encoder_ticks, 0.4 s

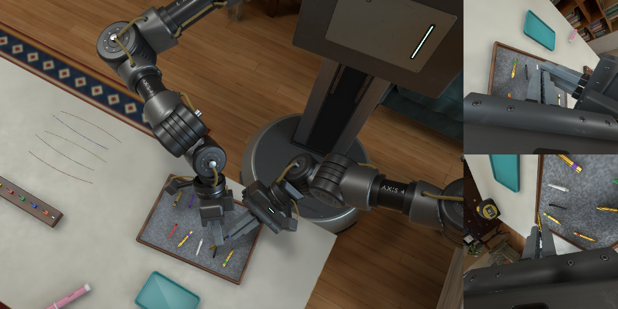R joints 64 39 -72 107 -58 -31 21, 586 -150 88, 47 39 -79, -73 -33 -60, 6. L joints 85 1 -113 99 -28 -53 -10, 563 -123 101, 67 -47 -57, -13 -84 54, 4. Torso joints 713. Camera 826 -57 1033, -42 -14 -90, -41 91 5
2778,2496,1233,3267,1392,1701,2292,6,3011,2061,761,3169,1734,1445,1930,4,713

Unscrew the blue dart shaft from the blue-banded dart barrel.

2777,2496,1233,3266,1394,1699,2292,0,2806,2129,1012,3169,1727,1379,2303,0,714
